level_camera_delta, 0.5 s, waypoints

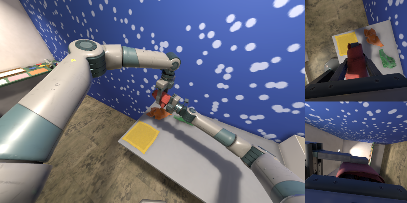R 16 401 558, -77 -17 61, -15 98 9, 10. L 54 425 522, -14 98 11, 62 0 78, 60. Base. Head 3 40. Camera 852, 0 65 76, 100 0 0

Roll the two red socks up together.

R500500500501501498499 L506500496499500499499 B500500500 E498505
